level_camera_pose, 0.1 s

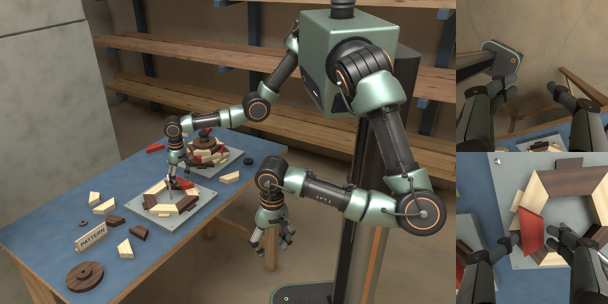R -235 805 1197, 0 100 0, -61 0 -80, 44, tips 0 -30 146, 12 31 147, -12 31 147. L 78 702 695, 0 100 0, -89 0 -46, 48, tips 0 33 146, 12 -32 147, -12 -32 147. Base. Camera 883, -3 50 87, 100 6 0
R441701549500600500439500420044t500500500i500500500m500500500 L519675424500600500411500454048t500500500i500500500m500500500 B500500500

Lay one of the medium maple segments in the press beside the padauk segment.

R441692549501600500440500420048t500498500i500501500m500501500
